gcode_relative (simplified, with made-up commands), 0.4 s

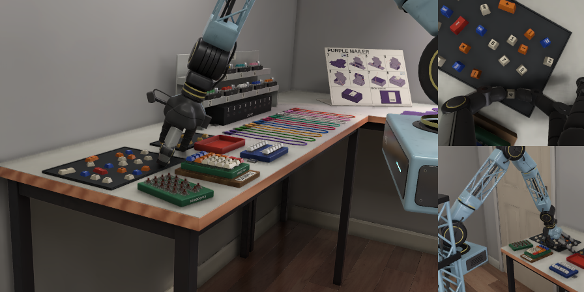R 680 -222 6, 37 4 -93, 17 -98 3, 18, tips 0 -22 158, 30 124 157, 0 19 160, -30 124 157. Camera 286 900 340, 21 -95 -24, -97 -23 4

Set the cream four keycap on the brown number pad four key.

G91 G1 X0.6 Y0.2 Z-5.3 A0.0 B0.0 C0.0 S17.4
M100 (ring) 0.0 1.0 0.1
